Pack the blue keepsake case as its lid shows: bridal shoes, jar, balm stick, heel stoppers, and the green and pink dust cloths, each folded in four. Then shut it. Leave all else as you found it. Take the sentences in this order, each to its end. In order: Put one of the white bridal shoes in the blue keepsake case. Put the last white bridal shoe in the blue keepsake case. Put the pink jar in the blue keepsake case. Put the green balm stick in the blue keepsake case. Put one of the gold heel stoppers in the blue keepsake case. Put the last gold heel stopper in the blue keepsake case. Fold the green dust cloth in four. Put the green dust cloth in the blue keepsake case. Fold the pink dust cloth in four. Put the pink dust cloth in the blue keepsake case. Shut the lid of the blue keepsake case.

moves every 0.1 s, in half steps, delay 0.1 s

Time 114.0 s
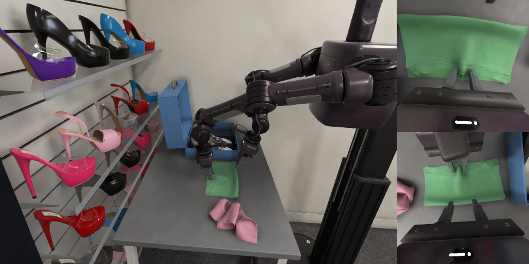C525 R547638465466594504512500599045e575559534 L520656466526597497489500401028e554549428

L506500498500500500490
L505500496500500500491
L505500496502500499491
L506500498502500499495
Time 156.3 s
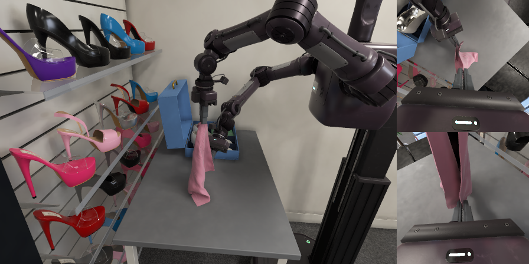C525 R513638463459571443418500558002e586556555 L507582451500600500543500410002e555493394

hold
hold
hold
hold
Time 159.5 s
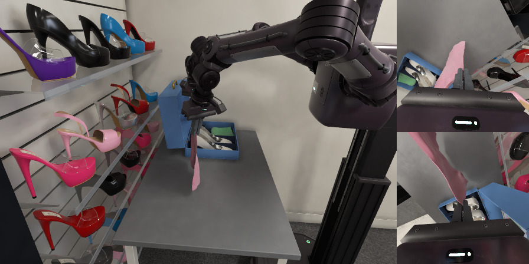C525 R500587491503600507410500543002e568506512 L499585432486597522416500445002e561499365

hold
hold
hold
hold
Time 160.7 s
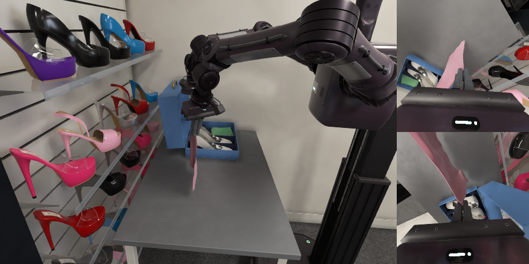C525 R500585491504600508410500543002e569505510 L499585432486597522415500447002e560500364

hold
hold
hold
R520508503 L518506502
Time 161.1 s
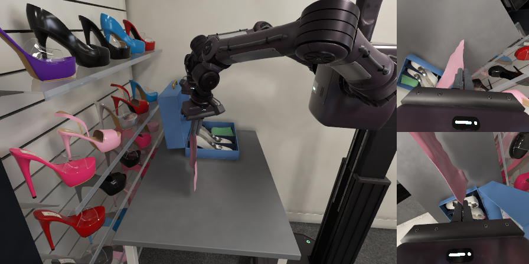C525 R500585491504600508410500543002e569505510 L499585432486597522415500447002e561500364

R537518504e506486536 L534516501497502499500
R556526503e511484555 L554526502495502498500
R573534503e511494566 L570534500494500496500
R579538501498498501500 L577538502494500496500
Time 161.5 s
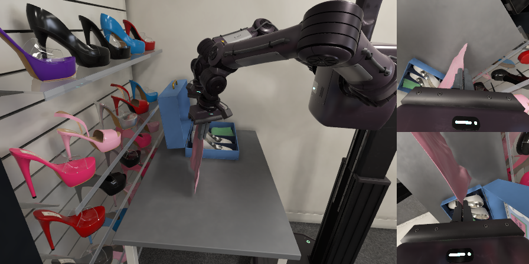C525 R508590491504600508410500543002e570502518 L508590432487597520415500448002e561501362

R577538500 L577538500494500496500
R576540498498500501500 L574540499
R574540499 L572540500497500497500
R573540502 L572540500497500497500
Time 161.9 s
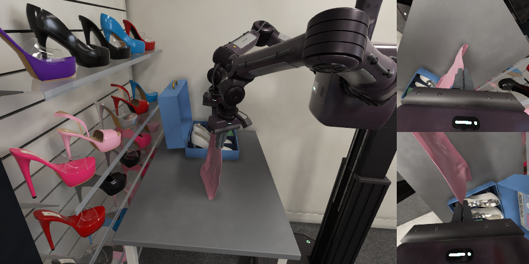C525 R525599491503600507410499543002e574503533 L524599432490598517415500448002e562504358

R570540500e508514529 L572542500
R570544500e507514525 L570544500
R568544501 L568542501
R566544500 L566544500e491536499
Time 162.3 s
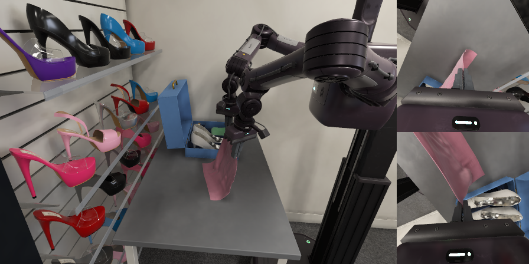C525 R540609491503600507410499543002e576507541 L539609432491598515415500448002e562508356

R564546501 L564546501e489542500
R560548502 L559548500e489540504
R558550501e498542518 L558550501e489548504
R555550499497500499500e498544513 L556550501e487550505
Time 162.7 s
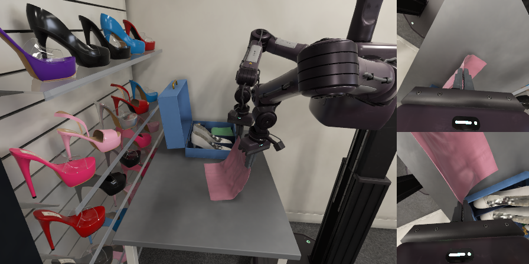C525 R553619491503600507410499543002e576512545 L552619432491598515415500448002e560515355

R553550500 L553548500
R545540501 L542540500
R530526502 L530528500e493528505
R515512501 L517512500e494520502
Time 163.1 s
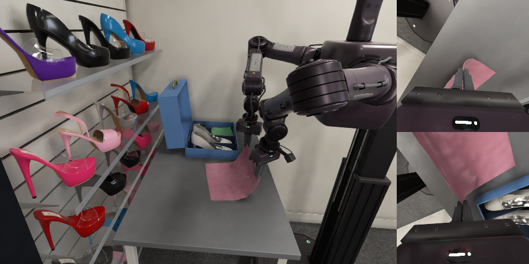C525 R563629491503600506410500543002e576520547 L562629432491598515415500448002e558524356

R506504500 L508502499e498506501
L502498499e499502503
Le499502503
L501498502498500501500
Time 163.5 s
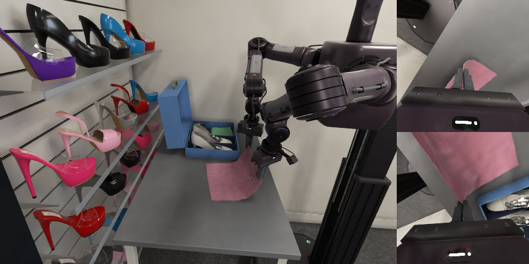C525 R564630491503600506410500543002e576521547 L563630432491598515415500448002e558527356

hold
R500498500
R498498501
hold
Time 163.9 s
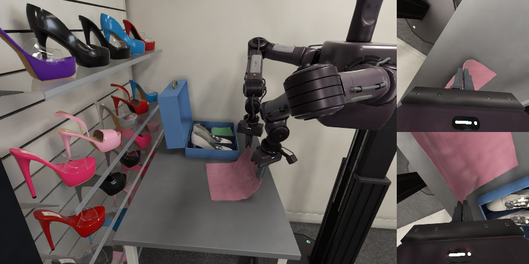C525 R564630491503600506410500543002e576521547 L563630432491599514415500448002e558526357

hold
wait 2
R484500502501498502500 L488500502497498499500
R463502505499496503500 L472502504494496496500
R441506506494494502500 L451506507489494493500
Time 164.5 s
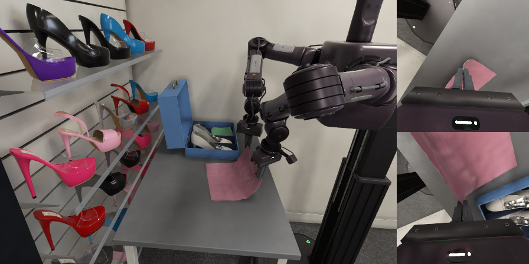C525 R562630491503600506410500543002e575521547 L562630432491599514415500447002e557526358

R424508508492492503500e495500493 L439508507486494490500
R420510507492492503500e493498486 L435510508486494490500
R424514506495494504500 L436516506489494493500
R436526504497496503500 L443526501492496496500
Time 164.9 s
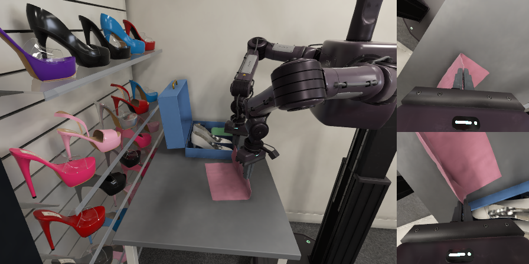C525 R546632492501600502407501538002e575521546 L549632433497600505418500443002e552525366

R444536499 L449534501495498498500
R453544498 L457546498
R459546498 L461548497
R470546498 L469546496
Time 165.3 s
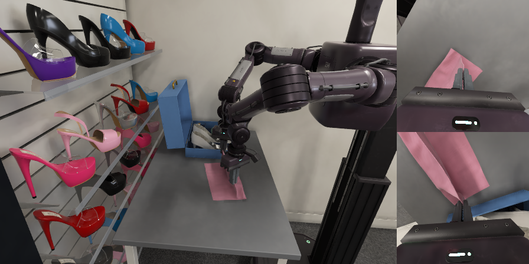C525 R533640493500600500407500536002e571527540 L537640433500600500419500441002e550530373

R476542498 L476540498
R478538499 L478536499
R481534500 L480534499e494520525
R487528498 L485528499e494514525
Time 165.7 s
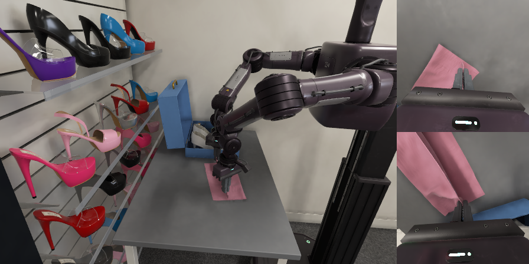C525 R526650492500600500407500536002e569534534 L531650433500600500419500442002e549535376

R491520499498498501520 L489520500500500500520
R496510501 L496512499
R499500503501500502500
hold
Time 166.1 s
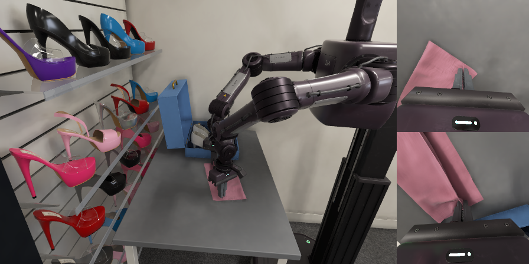C525 R524654492500600500407500536006e568538531 L528655433500600500419500442002e548537379

hold
hold
L503496501
R496490499 L496488499
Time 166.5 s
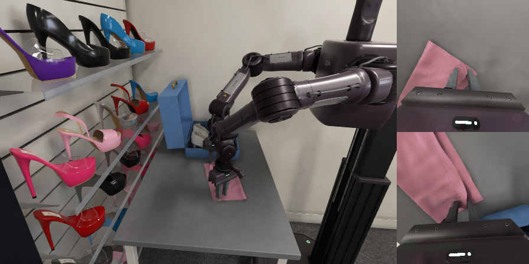C525 R524654492500600500407500536022e568538530 L528655433500600500419500442022e548537379

R489478500 L489478500
R493458498500502500500 L490460501500498500500
R503446497498504501500 L497446503498494501500
R513452495497514503500 L497452510497488499500
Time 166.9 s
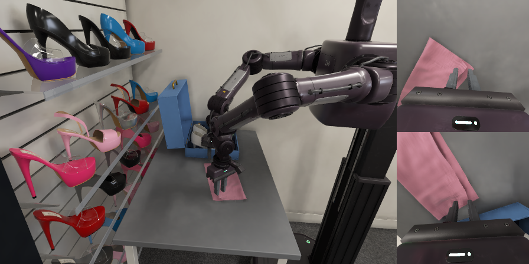C525 R522648492500600500407500537022e568535531 L525648433500600500420500441022e548534378

R523468494495524504500 L495468517496480495500
R528482490491530505500e510498533 L491480522495472493500
R529490487489534506500e511500532 L490488525495470493500
R529490487492536507500e517508534 L490492525494470494500
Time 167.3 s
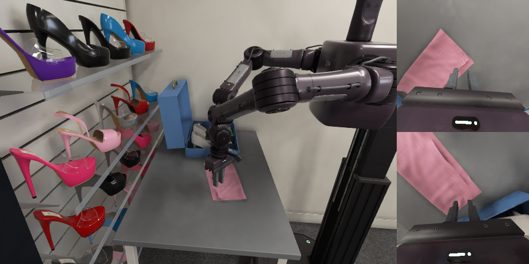C525 R527642490496600496415499553022e570531538 L524642436504600498431501428022e547532380

R529490485492536507500e515512531 L490490525494468494500
R531492480492534507500e513512523 L492492526495468493500
R530492477492534507522e511512519 L493494528496468495526
R528492471493534509500e506510511 L494498530495468493500
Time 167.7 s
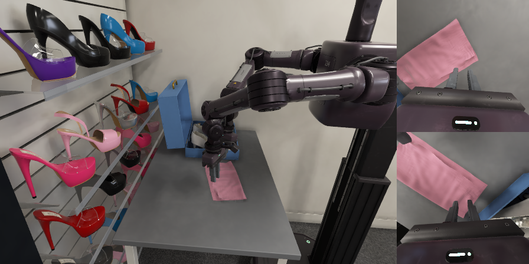C525 R533640486488599492433498574022e574533545 L521640442510599495450501413022e546534388

R527494469493536509500 L494498530497470492500
R527494463494536508500 L495500534497470492500
R526494459495534510500 L498502535497468492500
R527496456495534510500 L500502536497468492500
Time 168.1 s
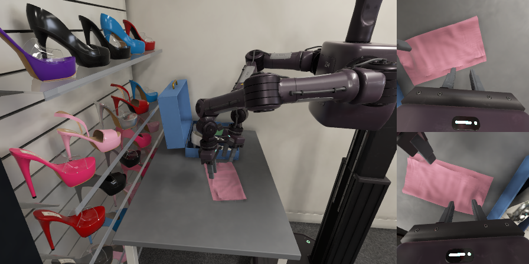C525 R538639478479597491455499589044e575535547 L519641449517598496472501404040e545537397

R526496455495536510500 L500504536498470494500
R526496453497536510500 L501506540500470494500
R524498453497534510500 L501504538499470492500e511510554
R518498462496528508500 L500504530500476494500e507504550
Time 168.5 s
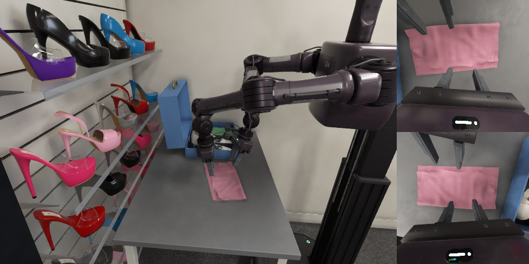C525 R543638469470595495481499598044e572541541 L519642458523597500496501400048e546542406

R514498474498520507500 L499502522499482496500e508504540
R510498486 L501500510499490498500
hold
R502498499500500500500
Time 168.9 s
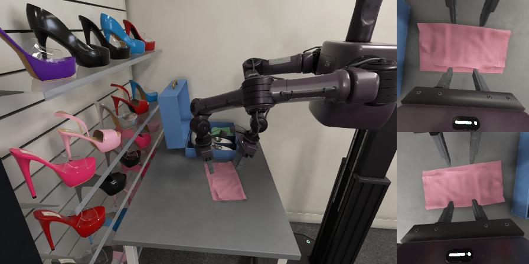C525 R546638464466594498493500600044e570544534 L518642462526597502507500400048e547542413

hold
L504502499500500500497
L503516497500498500500
R503498501 L505534496500496500500
L504550494500496500500
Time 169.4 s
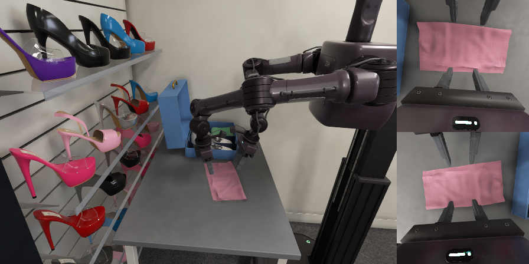C525 R546638464466594498493500600044e570544533 L518644462526597502508500400048e548543413

L502556495501496502500
L503544497
L504526499
L504510499
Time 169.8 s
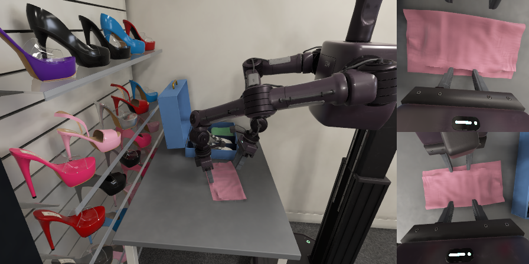C525 R545638464466594498493500600044e570544534 L518655461526597503511500401045e550550416

hold
L506502498500500500490
L506502498499500498490
L506502498500500500490
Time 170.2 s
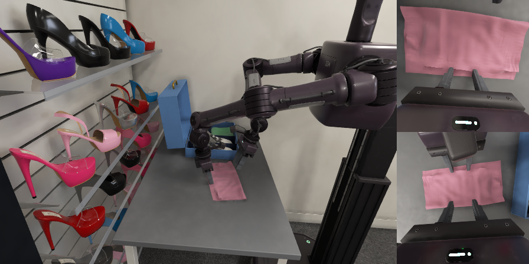C525 R546638464466594498493500600044e570544534 L518656461525597503510500401045e550551417

hold
L505502496500500500490
L505502496499500498490
L506502498500500500490
